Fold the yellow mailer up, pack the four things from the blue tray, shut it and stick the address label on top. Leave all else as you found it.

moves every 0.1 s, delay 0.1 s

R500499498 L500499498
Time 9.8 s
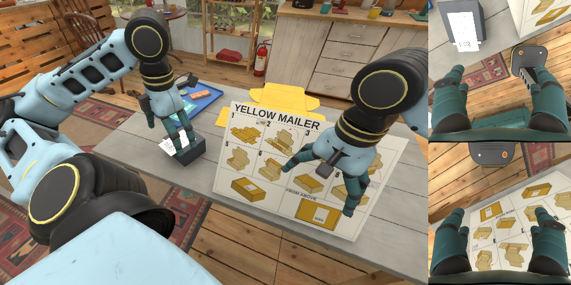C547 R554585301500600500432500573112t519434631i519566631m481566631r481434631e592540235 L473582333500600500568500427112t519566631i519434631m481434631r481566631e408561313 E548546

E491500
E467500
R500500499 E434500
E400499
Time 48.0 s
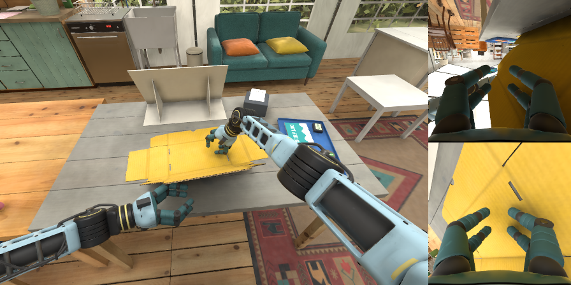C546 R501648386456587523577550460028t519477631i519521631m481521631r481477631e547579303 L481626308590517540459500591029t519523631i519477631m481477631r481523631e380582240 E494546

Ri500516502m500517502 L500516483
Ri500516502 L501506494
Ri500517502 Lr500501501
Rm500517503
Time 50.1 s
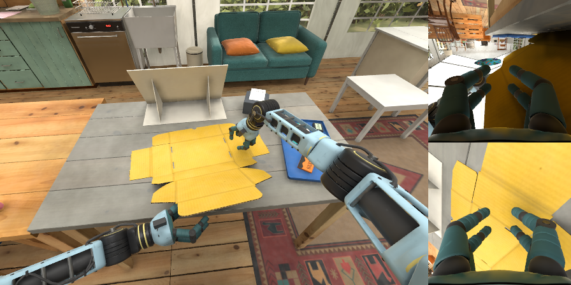C546 R531642389476592531554539425032t519477631i519525631m481525631r481477631e573581301 L493632304592501538462500592029t519523631i519477631m481477631r481523631e390599239 E494546

R540520504497518496500 L524505500504500492500
R523526501 L523505501503500492500
R510524500 L521503503503500493500
R503516499 L513491513501498497500
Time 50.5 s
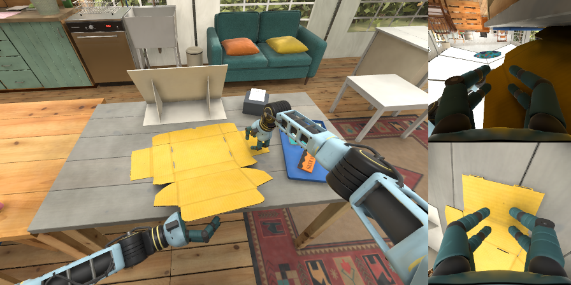C546 R543649391485594531539535415030t519477631i519523631m481523631r481477631e572581301 L501634304592490538462500592029t519523631i519477631m481477631r481523631e398606240 E494546

L503477525499497502500
R501510501500500500500i500504502m500504502 L496466536497496506500
Ri500507502m500506503 L493462540496496508500
Ri500508503m500507503 L492461542495495510500
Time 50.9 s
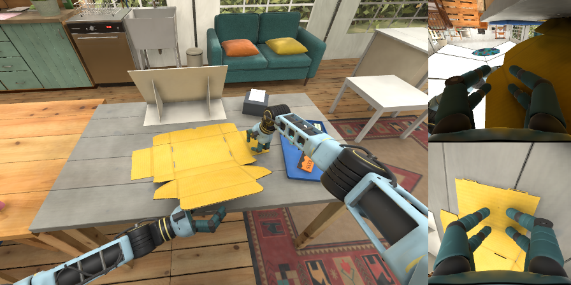C546 R544650392486594531539534414025t519477631i519518629m481518629r481477631e570582303 L502627314591492541459500591029t519523631i519477631m481477631r481523631e397604247 E494546

Ri500509503m500508504 L492463543494494511500
R500509501i500510503m500509504 L492466546493492514500
Ri500511504m500510504 L491470549492491516500r500501501
Ri500511504m500511504 L491475551491490516500
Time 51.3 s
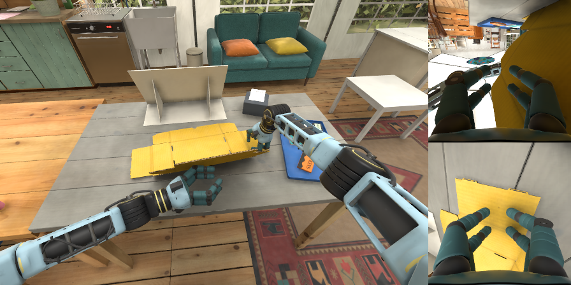C546 R544650392486594531539534414026t519477631i519519629m481519629r481477631e570581303 L500615328588507547452500588029t519523631i519477631m481477631r481523631e392592258 E494546

Ri500512504m500512504 L490480552490490516500
Ri500513503m500512504 L489486554490491515500
Ri500514503m500513504 L489491556491491515500
Ri500514503m500513504 L489496556492491514500
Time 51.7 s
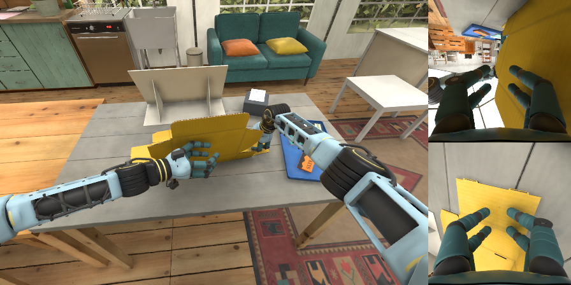C546 R544649392486594531539534414026t519477631i519519630m481520630r481477631e570581303 L496609345580527554443501582029t519523631i519477631m481477631r481523632e394572273 E494546

Ri500515503m500514504 L489500556492491513500
Ri500515503m500515504 L489505555492491511500r500500499
Ri500516503 L488510553491489511500
Ri500516503m500516504 L485515544490485510500
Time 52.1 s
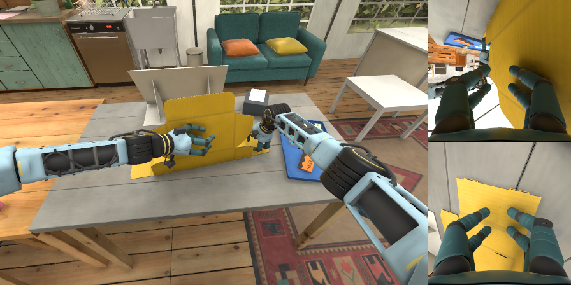C546 R544649392486594531539534414027t519477631i519520631m481520631r481477631e570581303 L492610363569542559435501576029t519523631i519477631m481477631r481523631e404556285 E494546

Ri500517503m500516503 L482519534489479510500e527481515
Ri500517503m500517503 L478522523488474510500e517495509
Ri500518503 L477524516487472510500t500502501
Rm500517503 L479525513488475509500
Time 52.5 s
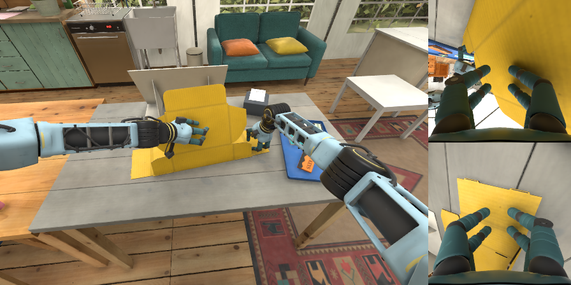C546 R544649392486594531539534414028t519477631i519521631m481521631r481477631e570581303 L485616374549556566419502559028t519521630i519477631m481477631r481523631e411551289 E494546

Ri500518503m500517503 L482524515490479508500t500503501
Ri500519503m500518503 L487522518494487505500
Ri500519502 L492518520497493503500
L496513515
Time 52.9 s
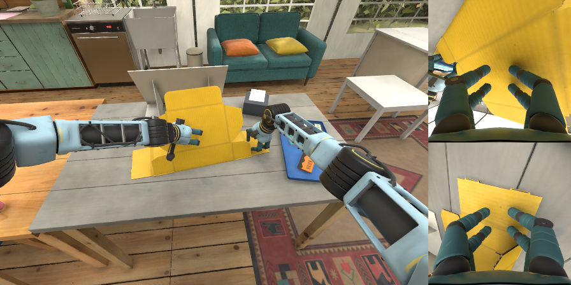C546 R544649392486594531539534414028t519477631i519521631m481521631r481477631e570581303 L478624379530566569408500540029t518522631i519477631m481477631r481523631e417553291 E494546

Ri500520502m500519503
Lt500502500
Rm500519503
Ri500520502
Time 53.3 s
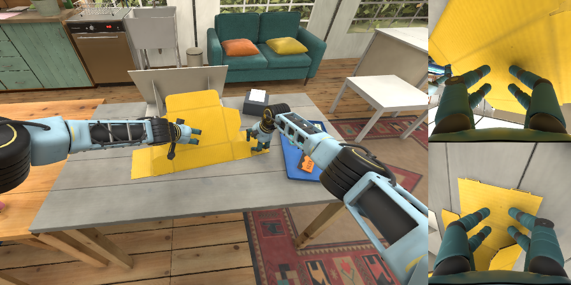C546 R544649392486594531539534415029t519477631i519522631m481522631r481477631e570581303 L477627381528567569408500538029t519523631i519477631m481477631r481523631e419554292 E494546

Lt500503501
Rm500520503
Ri500521502
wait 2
Rm500520503 L507489483
Ri500521502m500521503 L513476466501502499500
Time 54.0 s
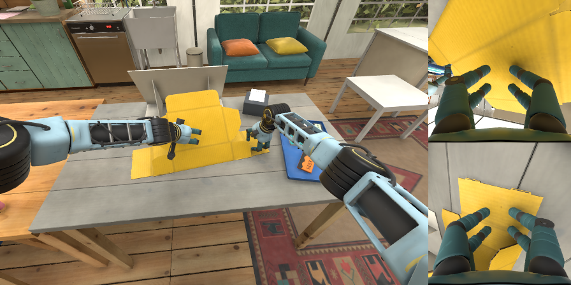C546 R544649392486594531539534415029t519477631i519522631m481522631r481477631e570581303 L477626380528567569408500538031t519524632i519477631m481477631r481523631e418554292 E494546

L519469459506510496500
Ri500521502 L521471462511520492500
L524474467514528489500
L526475467516532487500t500499499
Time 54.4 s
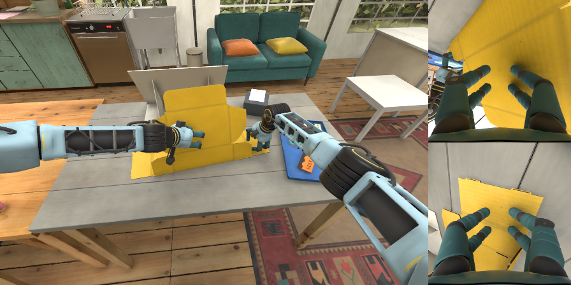C546 R544649392486594531539534415030t519477631i519523631m481522631r481477631e570581303 L484616368544558569415501553032t519525632i519477631m481477631r481523631e406553286 E494546

L527477463516531486500t500498499
Ri500522502 L526480457516528486500r500500501
Rm500521503 L523489448514522486500t500499500
L520499439513517485500
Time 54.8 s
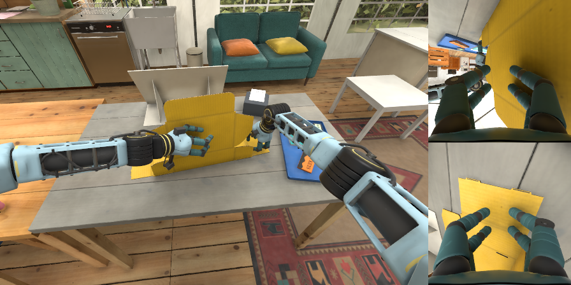C546 R544649392486594531539534415030t519477631i519523631m481523631r481477631e570581303 L493609354572538559436501577030t519523631i519477631m481477631r481523631e397563278 E494546

L517509435513515483500
L511517434513513481500
L497523438510510484500
Rm500522503 L482526441507506489500
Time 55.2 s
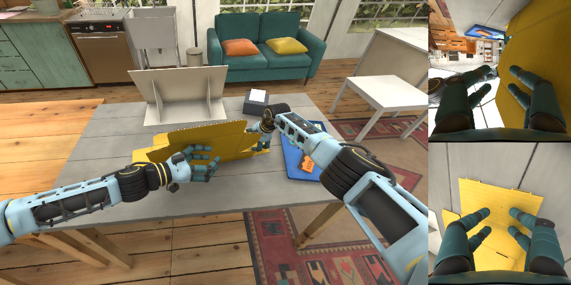C546 R544649392486594531539534415030t519477631i519523631m481523631r481477631e570581303 L498612332585516550449500586030t519523631i519477631m481477631r481523632e391587260 E494546

L466524449503503496500
R502509497500501500500 L454521456499501502500
R502490493498504499500 L444514467495500509500
R503469488496507497500m500522502 L438509475492499514500
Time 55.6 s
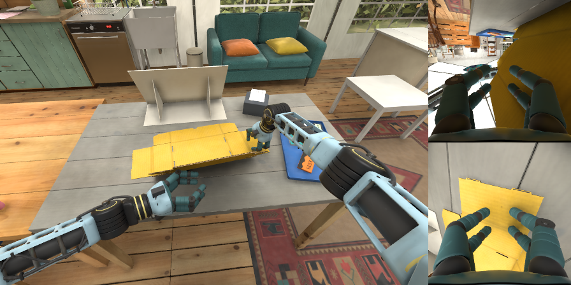C546 R544648392487594530538533414035t519477631i519528632m481526632r481477631e571581303 L484619316586516549450500587030t519523631i519477631m481477631r481523632e383587241 E494546

R503448484495509496500i500516502m500518501e527489499 L434504480490498517500
R502434482494510496500i500493500m500495499 L432501482489498518500
R501431478494508497500i500483499m500484498 L430500483489498518500
R499431476495506498500i500483498m500483498 L430501485489498518500t500506500i500494500m500494500r500506499
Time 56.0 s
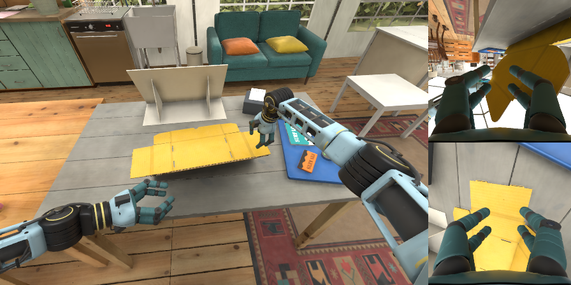C546 R545630386494596526530527408042t519477631i519534633m481535633r481477631e580576301 L461620310579538548448500586030t519523631i519477631m481477631r481523632e374564231 E494546

R498433474495504499500i500489498m500488498 L430504492488497520500t500510500i500490500m500490500r500510499
R498434472495503500500 L432506501486495523500r500509500
R498435472495502500500i500497499 L435507515484492527500i500494500
R497435472495502500500 L439508528483489530500
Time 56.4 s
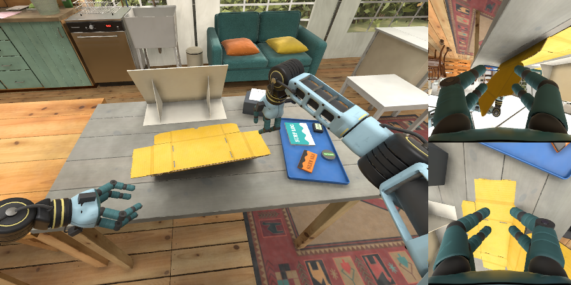C546 R544608377496597522526522406031t519477631i519524631m481524631r481477631e586569301 L439622309565562543445499584048t519533631i519468631m481468631r481532631e373556222 E494546

R497435472495502500500 L442508539483487532500r500501500
R496435472494502499500 L443508545484485533500
R494436470494502499500e500467503 L444507547484485534500
R488439468494502499500 L448506544485485533500
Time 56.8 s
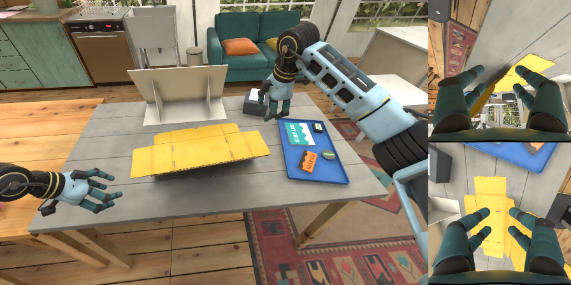C546 R543587368497598517523517404030t519477631i519523631m481523631r481477631e588561302 L419626322533587536435494576050t519533631i519467631m481467631r481533631e374560232 E494546

R476451464495502500500e497459501 L463503531489489524500e508512539
R462466461495501500500e493460502 Le506504526
R451480459495500499500e488461502
R444489459495500499500e481465503
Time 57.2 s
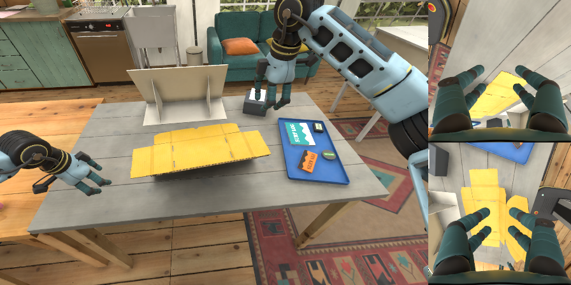C546 R532574356498599513521513403030t519477631i519523631m481523631r481477631e586548302 L409627329512595529430488571050t519533631i519467631m481467631r481533631e376563242 E494546

R442495460495500499500e477468503
R441497461495500500500e471475505
R441498461495500500500 L500500500
R441497460495499500500e462485506
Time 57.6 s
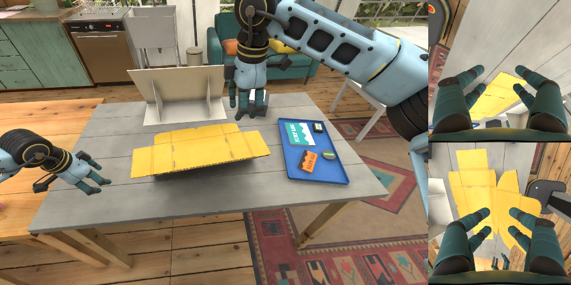C546 R513572344499600508521508403030t519477631i519523631m481523631r481477631e578539303 L409627330511595529430487570050t519533631i519467631m481467631r481533631e376563243 E494546

R441497460495499500500e459484504
R441497460495499500500e457485502
R442498460496500500500
R445498462496500500500
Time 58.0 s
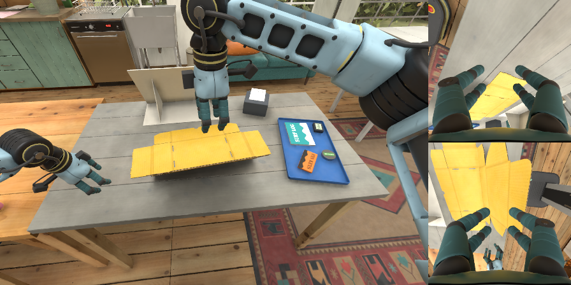C546 R493571331500600503521502402030t519477631i519523631m481523631r481477631e564534304 L409627330511595529430487570050t519533631i519467631m481467631r481533631e376563243 E494546

R461498472
R479499484
hold
hold
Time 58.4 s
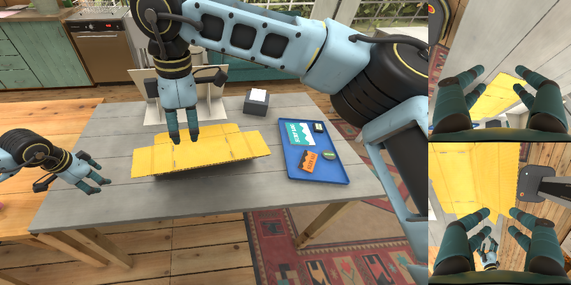C546 R484571324500600500521500402030t519477631i519523631m481523631r481477631e556533304 L410627330511595529430487570050t519533631i519467631m481467631r481533631e376563243 E494546

hold
hold
hold
hold
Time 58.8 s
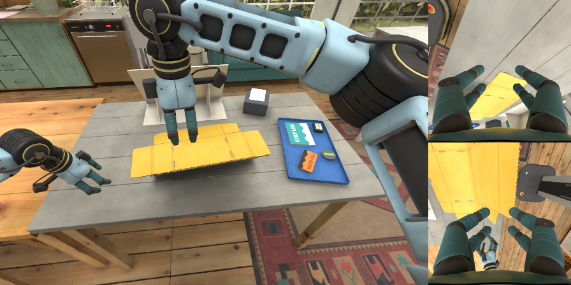C546 R483571324500600500522500402030t519477631i519523631m481523631r481477631e556533304 L409627330511595529430487570050t519533631i519467631m481467631r481533631e376563243 E494546

R502499498 L501500498
R503498496 L501500498
L500500498
hold
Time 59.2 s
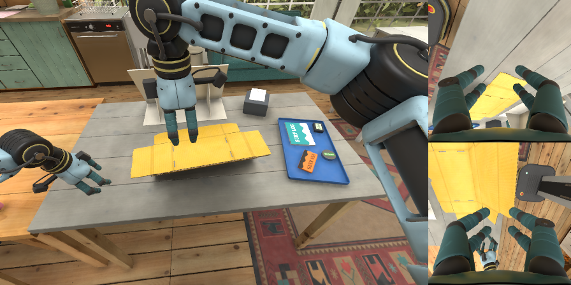C546 R484571323500600500522500402030t519477631i519523631m481523631r481477631e556533304 L409627329511595529430487570050t519533631i519467631m481467631r481533631e376562243 E494546

hold
hold
hold
B496500500
B486500501
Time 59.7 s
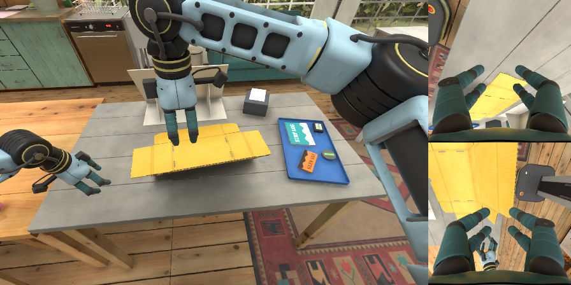C546 R484571323500600500522500402030t519477631i519523631m481523631r481477631e556533303 L409627329511595529430487570050t519533631i519467631m481467631r481533631e376562242 E494546

R501499497500500500500 B477500502
B477500503
B487500502
hold
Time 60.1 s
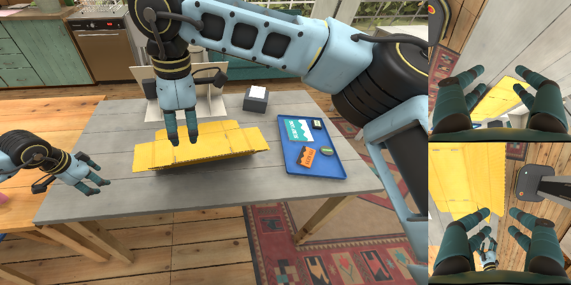C546 R483570323500600501522501402030t519477631i519523631m481523631r481477631e556533305 L409626330511595529430486570050t519533631i519467631m481467631r481533631e376563244 E494546

hold
hold
hold
hold
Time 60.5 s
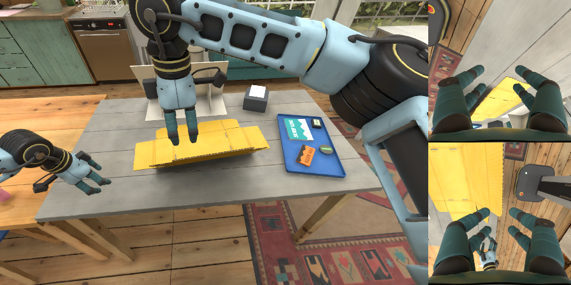C547 R484571323500600499522499402030t519477631i519523631m481523631r481477631e556533303 L409628329511595528430487570050t519533631i519467631m481467631r481533631e376562241 E494546

hold
hold
hold
hold
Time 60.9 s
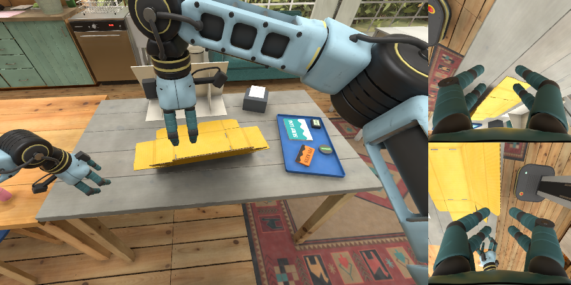C546 R483571323500600500522500402030t519477631i519523631m481523631r481477631e556533304 L409627330511595529430487570050t519533631i519467631m481467631r481533631e376563243 E494546

hold
hold
hold
R509518504
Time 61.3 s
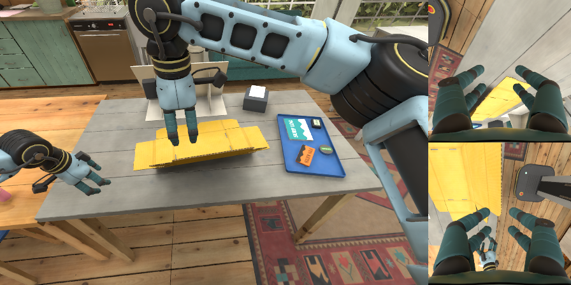C546 R483571323500600500522500402030t519477631i519523631m481523631r481477631e556533304 L409627329511595529430487570050t519533631i519467631m481467631r481533631e376562243 E494546

R516537509
R519549510
R517550509
R511546505
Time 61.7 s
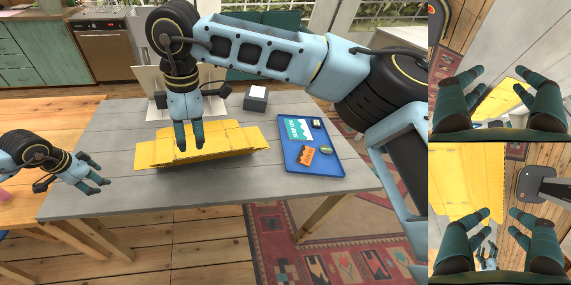C546 R488582326500600500522500402030t519477631i519523631m481523631r481477631e562539306 L409627329511595529430487570050t519533631i519467631m481467631r481533631e376562243 E494546

R506540501
R502527499
hold
hold
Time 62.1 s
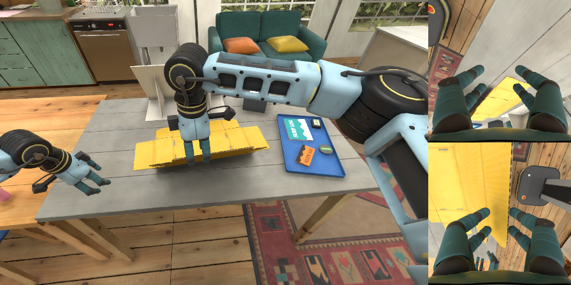C546 R489595327500600500522500402030t519477631i519523631m481523631r481477631e563544307 L409627329511595529430487570050t519533631i519467631m481467631r481533631e376562243 E494546

Rt500505500i500495500m500495500r500505500
hold
Rt500505500i500495500m500495500r500505500
Rt500505500i500495500m500495500r500505500
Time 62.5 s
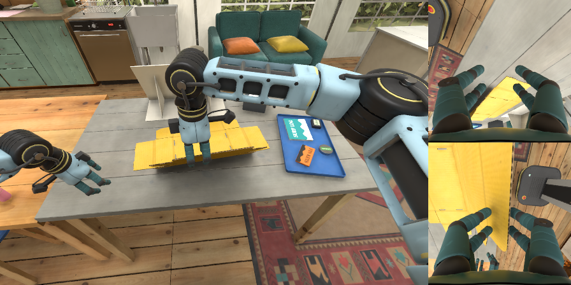C546 R489595327500600500522500402022t519481631i519519631m481519631r481481631e563544307 L409627329511595529430487570050t519533631i519467631m481467631r481533631e376562243 E494546

Rt500505500i500495500m500495500r500505500
Rt500505500i500495500m500495500r500505500
Rt500505500i500495500m500495500r500505500
Rt500505500i500495500m500495500r500505500
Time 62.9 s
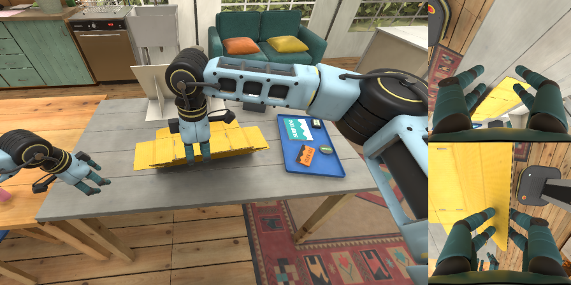C546 R489595327500600500522500402011t519487631i519514631m481514631r481486631e563544307 L409627329511595529430487570050t519533631i519467631m481467631r481533631e376562243 E494546

Rt500505500i500495500m500495500r500505500
Rt500501500i500500499m500499500r500505500
Rt500506498i500492497m500492497r500508497
Rt500516491i500477487m500476487r500522487
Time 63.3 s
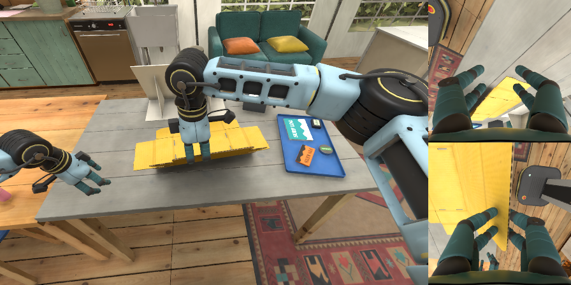C546 R489595327500600500522500402006t519490632i519512631m481511632r481490632e563544307 L409627329511595529430487570050t519533631i519467631m481467631r481533631e376563243 E494546

Rt500525484i500465476m500464475r500534475
Rt500526483i500464474m500464473r500536472
Rt500524485r500534474
Rt500523486r500533475
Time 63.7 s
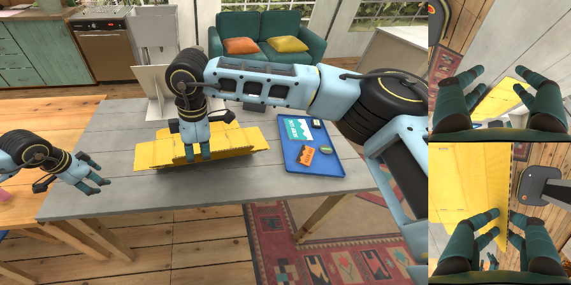C546 R489595327500600500522500402000t519494629i519508630m481507630r481494629e563544307 L409627329511595529430487570050t519533631i519467631m481467631r481533631e376562243 E494546

hold
hold
R520491491500488500500
R539482483499476500500
R552475476499466500500
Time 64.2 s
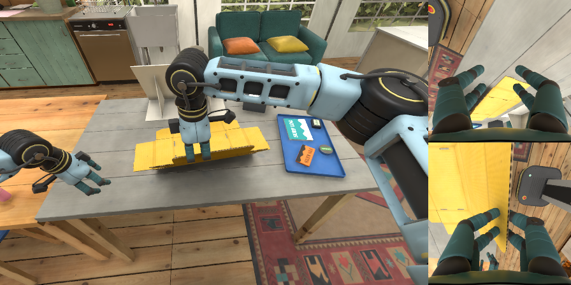C546 R492594326500600501528501404000t519494629i519508629m481507630r481493629e569543306 L409627329511595529430487570050t519533631i519467631m481467631r481533631e376562243 E494546

R553475475499463500500
R545478477499462500500
R535483480499462499500
R529486486499462499500i500467476m500467475
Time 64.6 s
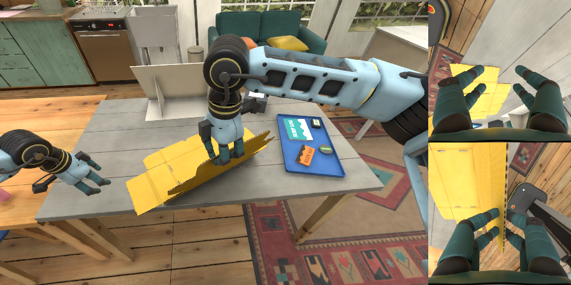C546 R508586319499600501564502423000t519493629i519506629m481506629r481493630e583542302 L409627330511595529430487570050t519533631i519467631m481467631r481533631e375563243 E494546

R527490493499462499500
R528493503499462499500
R528495511500462499500 L504498499499499500500
R525497517500463499500 L515496496494493501500
